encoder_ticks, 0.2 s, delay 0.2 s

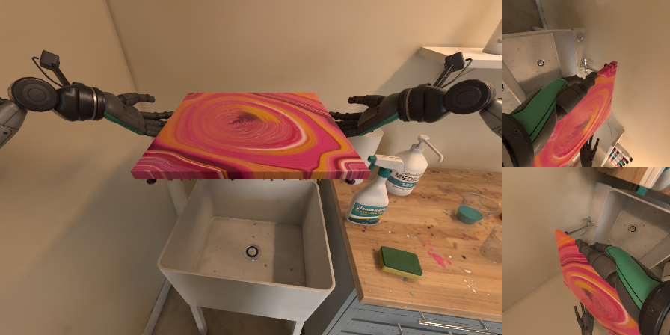R joints 47 64 -33 108 90 -47 140, 564 -192 491, 52 84 14, 43 -11 -90, 15, tips 69 88 87, 30 114 118, 5 122 125, -19 114 119, -42 98 103. L joints 41 57 -23 106 86 -55 137, 566 191 491, 50 -86 13, -43 -11 89, 16, tips 69 -87 87, 30 -114 118, 5 -123 125, -19 -115 119, -42 -96 103. Torso joints 443. Base. Head 0 38. Camera 88 0 665, 79 0 -62, 0 -100 0
2587,2780,1671,3275,3072,1511,3640,15,69,88,87,30,114,118,5,122,125,-19,114,119,-42,98,103,2518,2698,1788,3257,3026,1425,3605,16,69,-87,87,30,-114,118,5,-123,125,-19,-115,119,-42,-96,103,443,0,0,2048,2047,2480

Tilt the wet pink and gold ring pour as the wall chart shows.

2590,2770,1671,3257,3083,1504,3619,14,69,88,87,30,114,118,6,120,126,-19,114,119,-42,96,104,2522,2692,1784,3253,3022,1425,3604,15,69,-87,87,30,-114,118,6,-119,126,-19,-115,119,-42,-97,103,443,0,0,2048,2047,2480
